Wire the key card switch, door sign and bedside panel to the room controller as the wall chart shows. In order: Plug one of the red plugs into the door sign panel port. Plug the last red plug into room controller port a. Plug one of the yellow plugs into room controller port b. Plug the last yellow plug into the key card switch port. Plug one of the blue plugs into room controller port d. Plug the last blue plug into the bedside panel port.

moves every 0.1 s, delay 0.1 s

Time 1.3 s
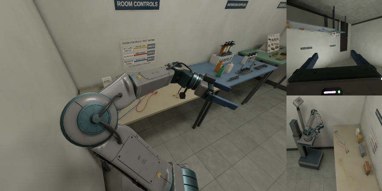C539 R581563326588520456543508590110e469543288 E490540

hold
R500501500
R501503502501500500500
R503508506502500501500
R506515510503500502500
R508522514504499503500
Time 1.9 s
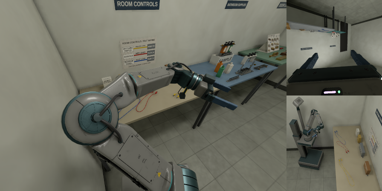C539 R581564327587521456543507590110e470543289 E490540

R509528517506499504500
R510534519507500506500
R511540521509501507500
R510545522511501508500
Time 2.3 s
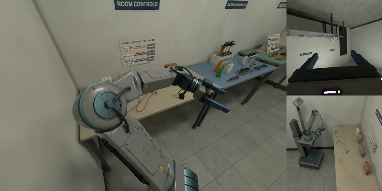C539 R585576334586529459542503590110e475542296 E490540

R508550523513501509500e523493521
R507554523515503510500e528491520
R505557523517504512500e531491520
R501557524518506513500e532492518
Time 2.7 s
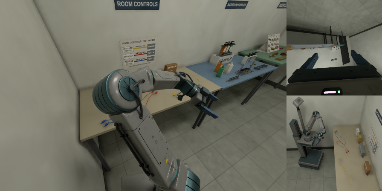C539 R589596343580546463546492589110e484539306 E490540

R496556524520508513500e535491516
R492554524522510514500e537490512
R488550525523511515500e537490509
R484544527524513515500e537490505
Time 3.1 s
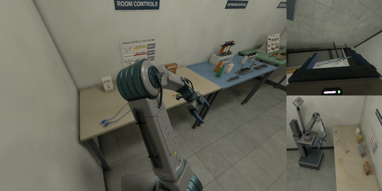C539 R587620353566569471558477578110e498536313 E490540

R480538529524514515500e537490502
R478530529524516515500e536490498
R477522530524517515500e534491495
R478513531523517515500e532491492
